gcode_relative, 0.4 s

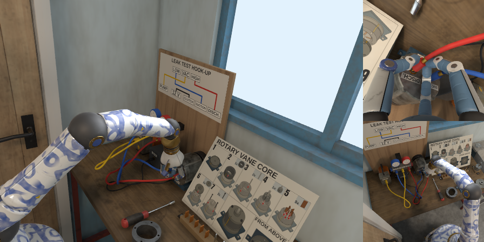R 656 -86 888, 27 4 -96, 7 100 6, 9, tips 0 -16 146, 7 9 144, -4 10 142. Base. Camera -35 -638 1536, 72 56 -41, 65 -75 10

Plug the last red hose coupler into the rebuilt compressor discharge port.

G91 G1 X1.0 Y-0.2 Z-0.5 A-0.5 B-2.4 C-0.2 S29.1
